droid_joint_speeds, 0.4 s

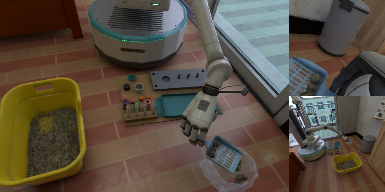R joints -32 80 49 126 -42 -52, 826 347 165, 20 11 -97, 85 -51 11, 16, tips 20 46 177, 31 83 180, 6 83 180, -15 59 157, -32 63 143. Torso joints 24. Base. Camera 1213 119 895, -62 -2 -78, -9 100 4

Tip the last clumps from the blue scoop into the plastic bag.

[0.02, 0.21, -0.38, -0.09, -0.06, -0.57, 0.99, 0.000, 0.000, 0.000, 0.000, 0.000, 0.000, 0.000, 0.000, 0.000, 0.000, 0.000, 0.000, 0.000, 0.000, 0.000, 0.000, 0.000, 0.000, 0.000]
